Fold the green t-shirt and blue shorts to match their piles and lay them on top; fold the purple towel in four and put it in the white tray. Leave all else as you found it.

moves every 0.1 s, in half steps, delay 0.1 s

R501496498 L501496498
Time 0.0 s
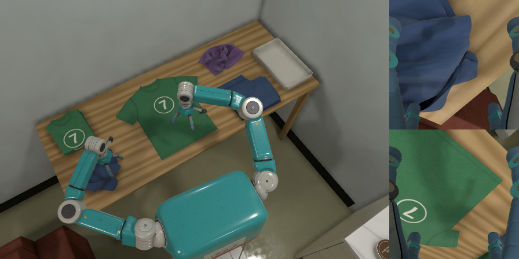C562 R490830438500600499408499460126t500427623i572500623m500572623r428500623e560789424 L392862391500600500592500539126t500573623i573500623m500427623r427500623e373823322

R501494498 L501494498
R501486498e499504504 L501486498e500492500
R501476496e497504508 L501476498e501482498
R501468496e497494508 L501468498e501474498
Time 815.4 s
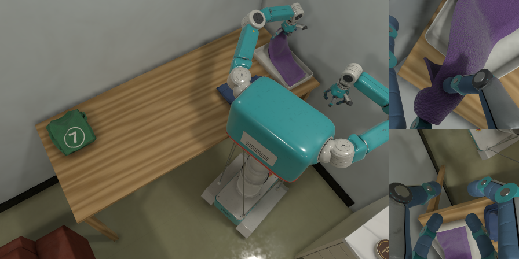C562 R671826457500600500416500555042t500472624i528500623m500528623r472500623e720788408 L636846590500597524541521411000t500493612i575500622m500481624r409500613e573779544

L490498517504500502500
L488498519504498502500
L488500519504498504500
L488500519506500503500
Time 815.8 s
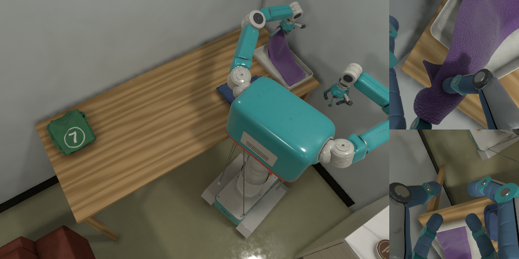C562 R671826457500600500416500555042t500472624i528500623m500528623r472500623e720788408 L634846594498596526542524412000t500493612i575500622m500481624r409500613e573780544

L490500519508500503500
L490502519508498503500
L493504515508498503500
L495506511509498505500
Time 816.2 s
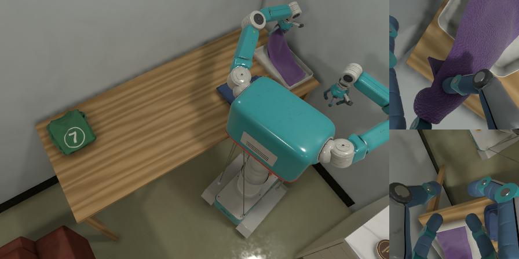C562 R671826457500600500416500555042t500472624i528500623m500528623r472500623e720788408 L632846599496595531542530414000t500493612i575500622m500481624r409500613e573781544

L498510504509498505500
L502514498506496503500
L507518489506496501500
L510522483506496501500
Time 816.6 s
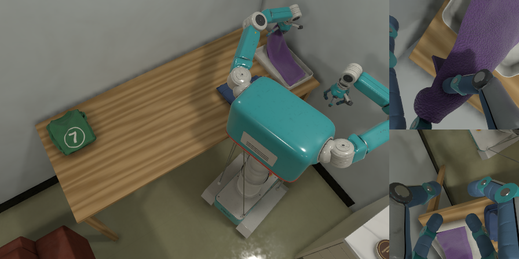C562 R671826457500600500416500555042t500472624i528500623m500528623r472500623e720788408 L631849600492593536542536417000t500493612i575500622m500481624r409500613e575782544

L514514479506496501500
L512504479506496501500
L512498477506498503500
L512498477506498503500e519486490
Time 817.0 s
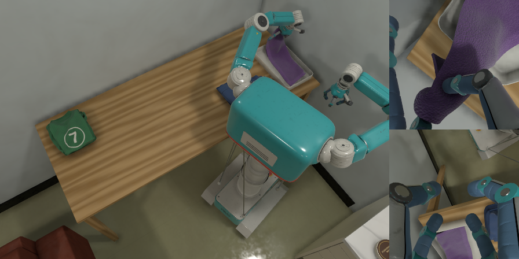C562 R671826457500600500416500555042t500472624i528500623m500528623r472500623e720788408 L634853596490591540544540420000t500493612i575500622m500481624r409500613e577783543

L516498472506498503500e519488490
L518496472
L515498470504498502500
L516496472506496503500
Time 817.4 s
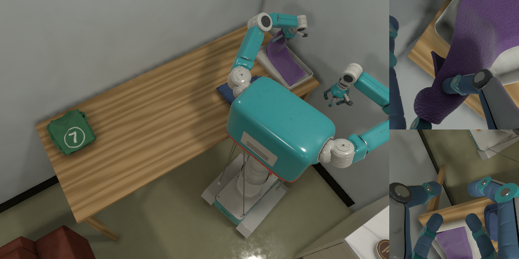C562 R671826457500600500416500555042t500472624i528500623m500528623r472500623e720788408 L637853591487589544544545422000t500493612i575500622m500481624r409500613e581781541

L517496470506496503500
L517496470504498504500
L515496470504498504500
L515496470506498501500
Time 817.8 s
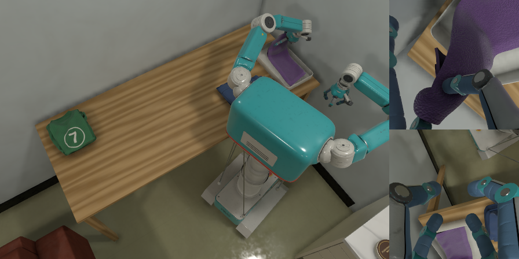C562 R671826457500600500416500555042t500472624i528500623m500528623r472500623e720788408 L641853585484587547545549425000t500493612i575500622m500481624r409500613e585780539

L516498472506498501500
L514498473506498503500
L514500473507498505500
L514502475507498505500
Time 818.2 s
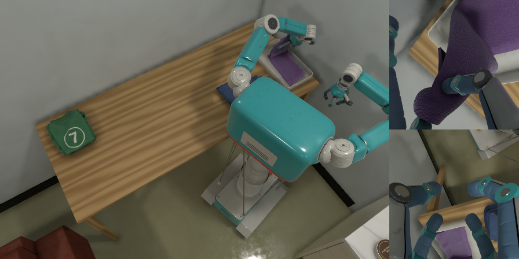C562 R671826457500600500416500555042t500472624i528500623m500528623r472500623e720788408 L644853580482584551545553428000t500493612i575500622m500481624r409500613e589779537

L514506475506500503500
L512506475506500503500
L512508475505498506500
L512508477505498506500
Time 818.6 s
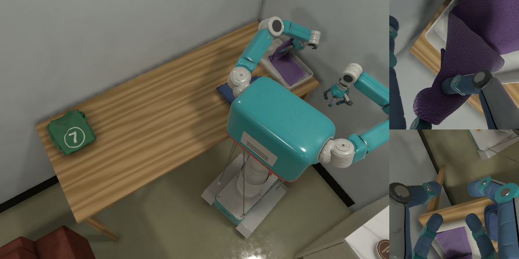C562 R671826457500600500416500555042t500472624i528500623m500528623r472500623e720788408 L647855575479581555543558431000t500493612i575500622m500481624r409500613e594780534

L508510481504500504500
L509508483504500502500
L507506483504500502500
L507506485504500504500
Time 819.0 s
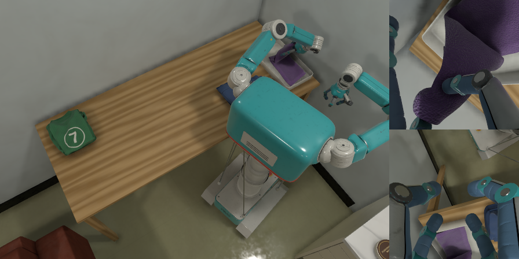C562 R671826457500600500416500555042t500472624i528500623m500528623r472500623e720788408 L650857571476578557542562433000t500493612i575500622m500481624r409500613e598782532

L505504489
L503504492502500502500
L501502492
L501500494
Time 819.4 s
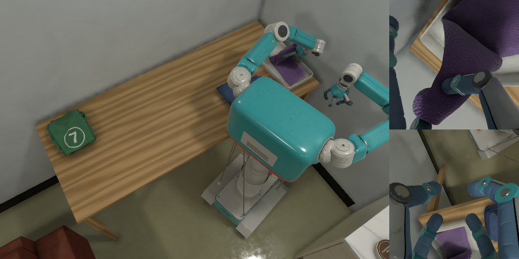C562 R671826457500600500416500555042t500472624i528500623m500528623r472500623e720788408 L651859568474577559541564435000t500493612i575500622m500481624r409500613e601783530

hold
hold
hold
hold
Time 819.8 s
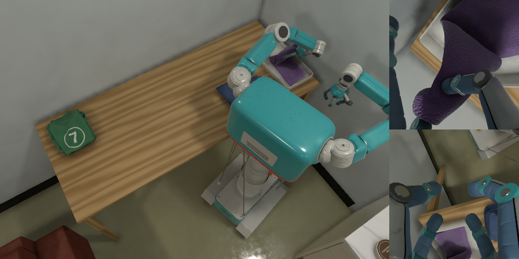C562 R671826457500600500416500555042t500472624i528500623m500528623r472500623e720788408 L651859568474576559540564435000t500493612i575500622m500481624r409500613e601784530

hold
L500498496
L501500494
L503502490
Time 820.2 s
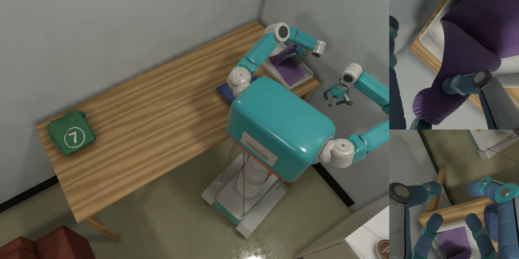C562 R671826457500600500416500555042t500472624i528500623m500528623r472500623e720788408 L652859567474576559540564435000t500493612i575500622m500481624r409500613e601784530

L505502489
L507504487
L507508485498498500500
L506510481
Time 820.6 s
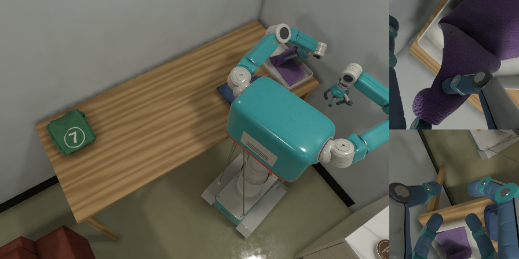C562 R671826457500600500416500555042t500472624i528500623m500528623r472500623e720788408 L653861565474577559540564435000t500493612i575500622m500481624r409500613e603785529

L508510481498500498500
L510510481496500498500
L510512481
L510512481498500500500
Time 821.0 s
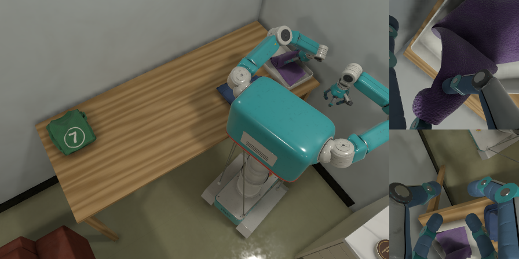C562 R671826457500600500416500555042t500472624i528500623m500528623r472500623e720788408 L655864561474578557541562433000t500493612i575500622m500481624r409500613e605787527

L508512481498500500500
L508512481498500498500
L508514481498500498500
L509514483496500498500
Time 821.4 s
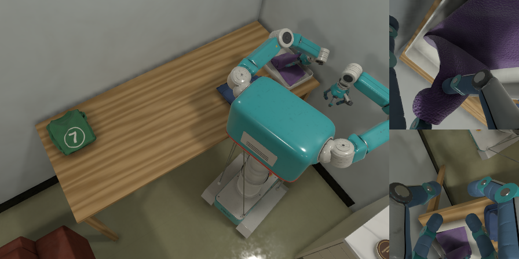C562 R671826457500600500416500555042t500472624i528500623m500528623r472500623e720788408 L657867557475579556541561432000t500493612i575500622m500481624r409500613e607790526

L509512483494500499500
L509512483494500499500
L507514483494500499500
L507516483496500498500
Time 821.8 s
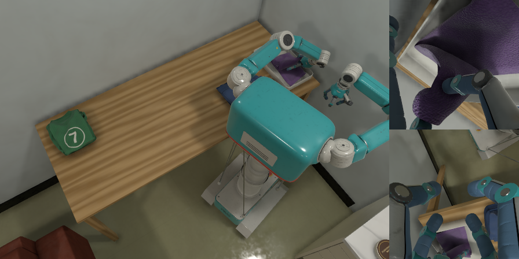C562 R671826457500600500416500555042t500472624i528500623m500528623r472500623e720788408 L659871554475582552542558430000t500493612i575500622m500481624r409500613e608792524

L507516485496500496500
L507514487496500496500
L505512488496500498500
L505510488496500500500
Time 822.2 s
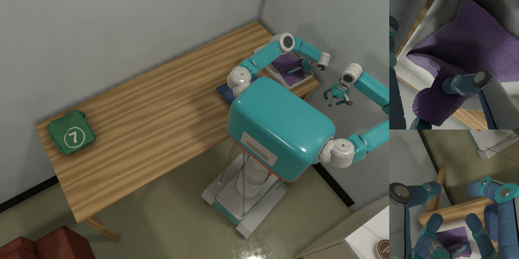C562 R671826457500600500416500555042t500472624i528500623m500528623r472500623e720788408 L661875551477584550543555428000t500493612i575500622m500481624r409500613e609795524

L503508490496500498500
L501504494
L502502496
hold
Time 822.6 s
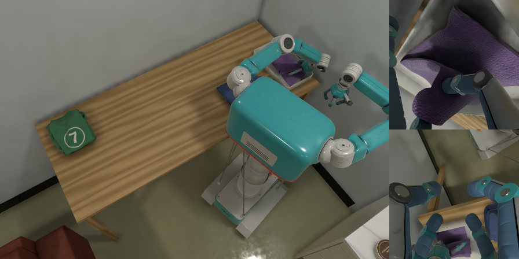C562 R671826457500600500416500555042t500472624i528500623m500528623r472500623e720788408 L662877549477585548543553427000t500493612i575500622m500481624r409500613e610797523

hold
hold
hold
hold
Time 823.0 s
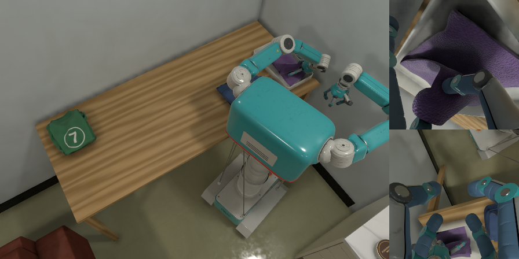C562 R671826457500600500416500555042t500472624i528500623m500528623r472500623e720788408 L662877549477585548543553427000t500493612i575500622m500481624r409500613e610797523

hold
hold
hold
hold
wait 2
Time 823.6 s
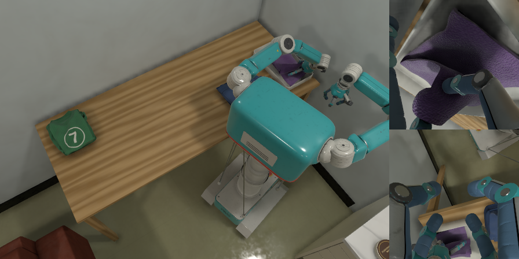C562 R671826457500600500416500555042t500472624i528500623m500528623r472500623e720788408 L662877549477585548543553427000t500493612i575500622m500481624r409500613e610797523

hold
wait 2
L500498498502498502500
L500498496504498504500
L499500494509500507500
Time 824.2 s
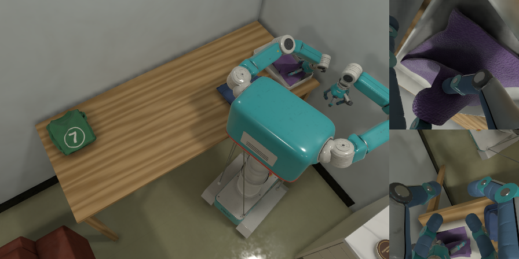C562 R671826457500600500416500555042t500472624i528500623m500528623r472500623e720788408 L662877549476584548543554428000t500493612i575500622m500481624r409500613e610797522

L501498494513500509500
L503500492515500509500
L503500492517500510500
L501500492517498510500
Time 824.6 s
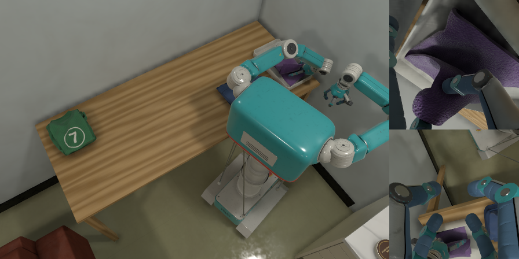C562 R671826457500600500416500555042t500472624i528500623m500528623r472500623e720788408 L663878548471578556540563433000t500493612i575500622m500481624r409500613e614800518

L501500492517498510500
L501500492517500510500
L503502492515500511500
L503500494515500511500
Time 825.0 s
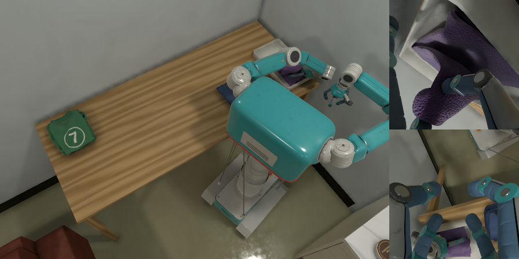C562 R671826457500600500416500555042t500472624i528500623m500528623r472500623e720788408 L663878547465567565534574442000t500492612i575500622m500481624r409500613e618805511

L501500494515500509500
L499500494511500505500
L500498496506500503500
L500498498504500502500
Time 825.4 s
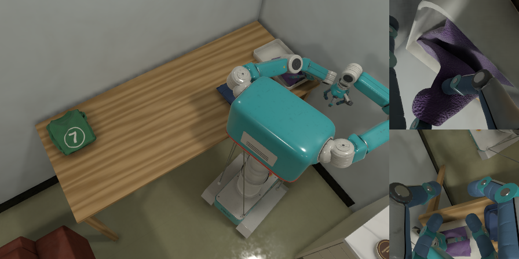C562 R671826457500600500416500555042t500472624i528500623m500528623r472500623e720788408 L664879546461559571530581449000t500492611i575500622m500481624r409500613e621811504

L500498498502500502500
hold
hold
hold
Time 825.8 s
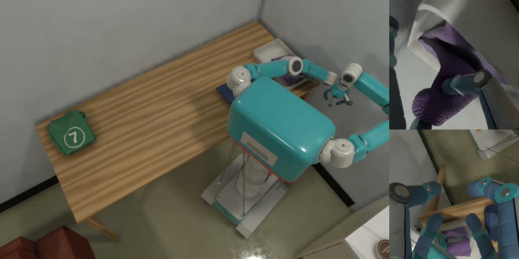C562 R671826457500600500416500555042t500472624i528500623m500528623r472500623e720788408 L664879546461558571529582450000t500492611i575500622m500481624r409500613e621813503

hold
hold
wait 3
Lt500503504m500508496
Lt500508508m500490499
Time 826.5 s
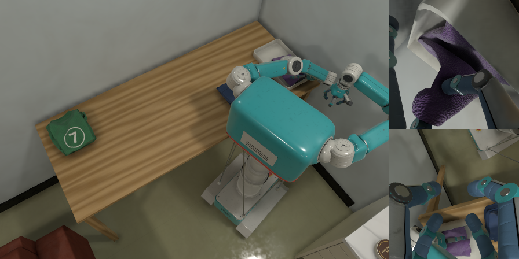C562 R671826457500600500416500555042t500472624i528500623m500528623r472500623e720788408 L664879546461558571529582450000t500492611i575500622m500481624r409500613e621813503

Lm500490499
Lt500507506m500490500
hold
hold
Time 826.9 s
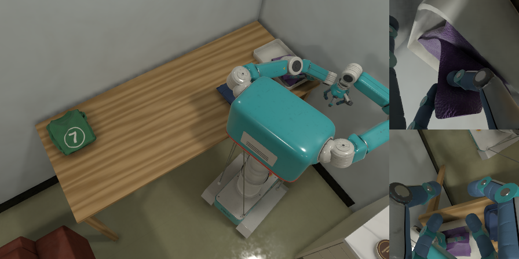C562 R671826457500600500416500555042t500472624i528500623m500528623r472500623e720788408 L664879546461558571529582450014t500500619i575500622m500472623r409500613e621813503

hold
hold
hold
hold
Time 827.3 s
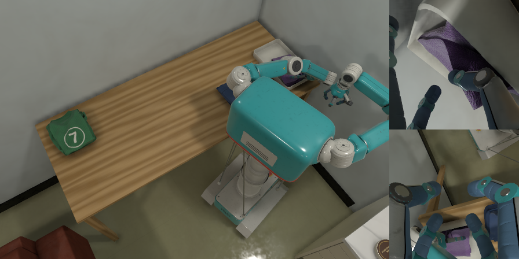C562 R671826457500600500416500555042t500472624i528500623m500528623r472500623e720788408 L664879546461558571529582450019t500501620i575500622m500469624r409500613e621813503

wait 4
L499496494
L503496490
L507496485498500498500
L507496483
L508494479496500498500
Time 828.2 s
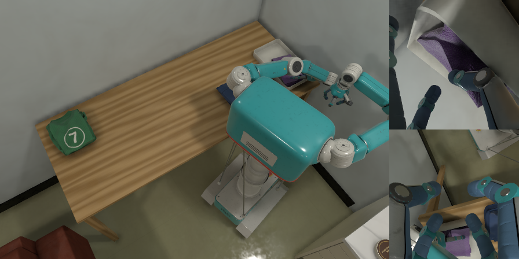C562 R671826457500600500416500555042t500472624i528500623m500528623r472500623e720788408 L665879544461558571530581450019t500501620i575500622m500469624r409500613e622813502

L510492477496500498500
L512488477496500496500
L510486475493500495500
L510480475489500493500
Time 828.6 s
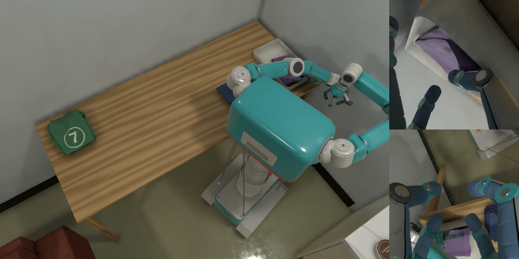C562 R671826457500600500416500555042t500472624i528500623m500528623r472500623e720788408 L667878540462561569531579447019t500501620i575500622m500469624r409500613e623812500

L508474477485500489500e493464531
L504466480483500488500
L503462484481500488500
L499464488481500488500
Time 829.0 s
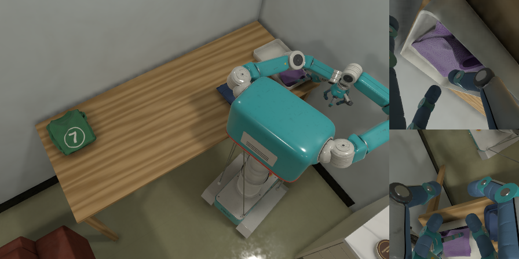C562 R671826457500600500416500555042t500472624i528500623m500528623r472500623e720788408 L669873535467570563536571440019t500501620i575500622m500469624r409500613e621804505

L495468494483502490500
L492468501485502487500
L490468503485500487500
L488468505483500488500
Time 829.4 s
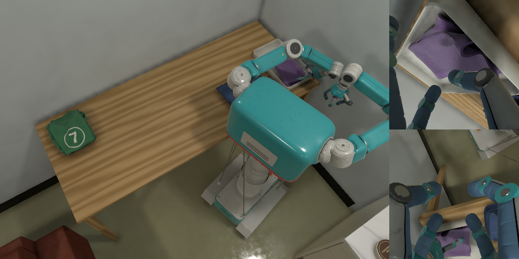C562 R671826457500600500416500555042t500472624i528500623m500528623r472500623e720788408 L669867533474581553541559431019t500501620i575500622m500469624r409500613e617794514

L485468509483502488500
L483468514483502488500
L479470516483500488500
L480474518485500489500
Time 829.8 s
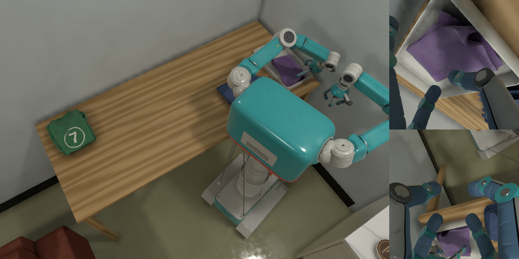C562 R671826457500600500416500555042t500472624i528500623m500528623r472500623e720788408 L666860535482589542545546423019t500501620i575500622m500469624r409500613e608786523

L480476520487502491500
L482480518489502491500
L483484516491500493500
L487486511494500497500
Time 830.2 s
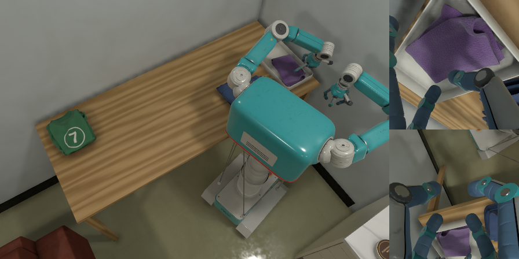C562 R671826457500600500416500555042t500472624i528500623m500528623r472500623e720788408 L662856539490594533548534419019t500501620i575500622m500469624r409500613e599782531

L491490509496500496500
hold
hold
hold
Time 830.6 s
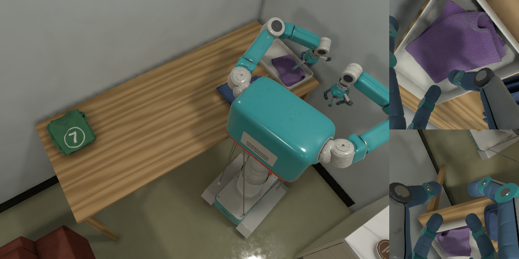C562 R671826457500600500416500555042t500472624i528500623m500528623r472500623e720788408 L660854541492595530549530418019t500501620i575500622m500469624r409500613e595782534

Lt500509504i496500500m500508500r505500503
Lt500518503i491500502r517500510
Lt500517502i478500506r518500510
Li478500505m500503499r521500509
Li478500503r521500507
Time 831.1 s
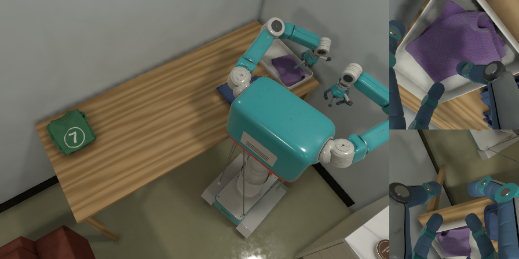C562 R671826457500600500416500555042t500472624i528500623m500528623r472500623e720788408 L660854541492595530549530418027t500516623i565500625m500476624r421500620e596782533

Li478500501r522500505
Lt500501501i479500499r522500503
Li482500498r522500502
Li488500497r522500500
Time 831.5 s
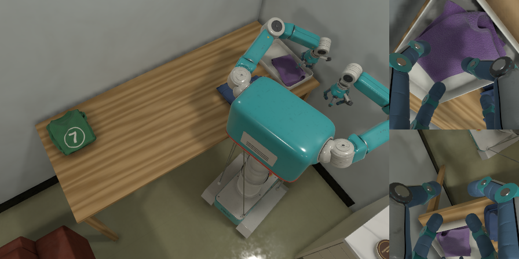C562 R671826457500600500416500555042t500472624i528500623m500528623r472500623e720788408 L660854541492595530549530418030t500520623i538500628m500477623r447500627e596782533

Li491500497r520500498
Li494500497r514500497
Lr510500497
Lr506500497
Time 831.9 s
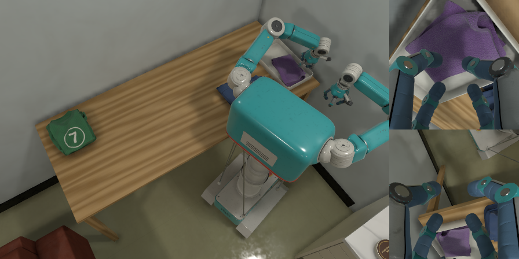C562 R671826457500600500416500555042t500472624i528500623m500528623r472500623e720788408 L660854541492595530549530418030t500520624i525500624m500477623r470500626e596782533

L500502500496500500500r504500498
L500508502494500499500
L501518506490500497500
L501522510486500495500
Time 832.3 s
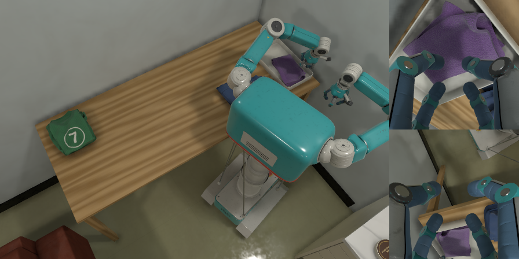C562 R671826457500600500416500555042t500472624i528500623m500528623r472500623e720788408 L661856541492596528549528417030t500520624i523500623m500477623r476500623e595783534

L503528510484500495500
L503528510484500495500
L503530510484500495500
L503528512483500493500
